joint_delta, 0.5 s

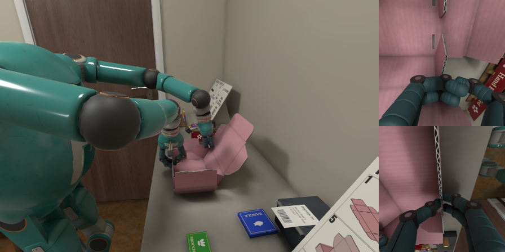R joints 81 38 -80 100 81 -62 -103, 416 15 48, 1 30 -95, -100 -2 -1, 0, tips 0 -7 144, 12 7 146, -12 7 145. L joints 83 31 -77 68 69 -83 -32, 573 114 48, 17 18 -97, -3 98 18, 0, tips 0 31 129, 12 21 97, -12 17 103. Torso joints 483. Base. Camera 430 -646 425, 8 94 -33, 100 -9 -2

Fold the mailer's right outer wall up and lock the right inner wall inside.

R497494494491494502499500t500526483i500477488m500479489 L480542498625482481579500t500500500i500500501m500502495 T499 B500500500
